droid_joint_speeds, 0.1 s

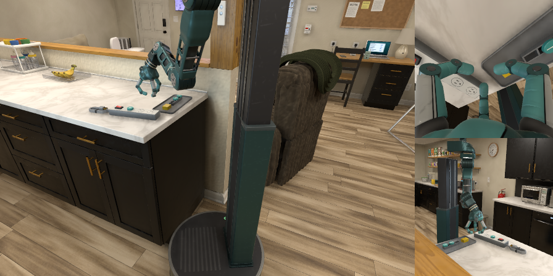R joints 65 23 92 34 -91 128, 329 -385 79, 1 0 -100, -100 9 -1, 40, tips 0 -29 136, 25 14 136, -24 14 136. Torso joints 819. Base. Camera 121 814 491, -7 -87 -49, -100 7 1

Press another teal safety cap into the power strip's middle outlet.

[0.21, -0.02, 0.04, -0.16, 0.21, 0.43, 0.73, 0.000, 0.000, 0.000, 0.000, 0.000, 0.000, 0.000, 0.000, 0.000, 0.000, 0.000, 0.000, 0.00]
